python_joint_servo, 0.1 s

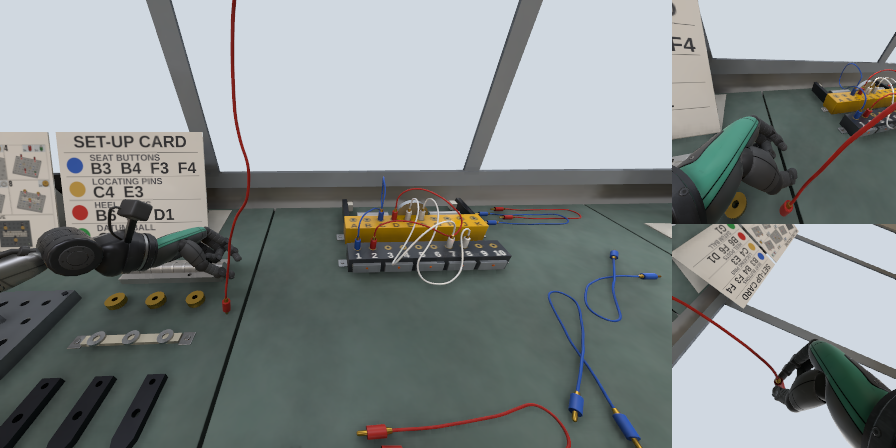R joints 141 11 -79 80 63 -72 -18, 577 72 527, 88 -34 -33, 36 93 -1, 4, tips 16 33 125, 16 59 126, 6 45 64, -10 42 57, -22 41 52. L joints 78 77 -73 114 90 -32 47, 543 186 87, 0 -67 -74, -100 0 0, 17, tips 15 -25 124, 15 -70 125, 6 -43 74, -10 -40 66, -21 -39 59. Torso joints 172. Base. Camera 190 -4 431, 82 -4 -58, -4 -100 1
right.servo_j([2.467, 0.195, -1.382, 1.392, 1.100, -1.251, -0.319])
right.gripper.move(0.004)
right.move_thumb(0.016, 0.033, 0.125)
right.move_index(0.016, 0.059, 0.126)
right.move_middle(0.006, 0.045, 0.064)
right.move_ring(-0.010, 0.042, 0.057)
right.move_little(-0.022, 0.041, 0.052)
left.servo_j([1.357, 1.347, -1.277, 1.997, 1.564, -0.560, 0.821])
left.gripper.move(0.017)
left.move_thumb(0.015, -0.025, 0.124)
left.move_index(0.015, -0.070, 0.125)
left.move_middle(0.006, -0.043, 0.074)
left.move_ring(-0.010, -0.040, 0.066)
left.move_little(-0.021, -0.039, 0.059)
torso.move(0.172)
base.move(0.000, 0.000, 0.000)

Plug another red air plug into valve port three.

right.gripper.move(0.000)
right.move_thumb(0.016, 0.042, 0.122)
right.move_index(0.017, 0.050, 0.124)
right.move_little(-0.021, 0.042, 0.052)
left.move_index(0.015, -0.069, 0.125)
left.move_middle(0.006, -0.044, 0.074)
left.move_little(-0.021, -0.040, 0.059)
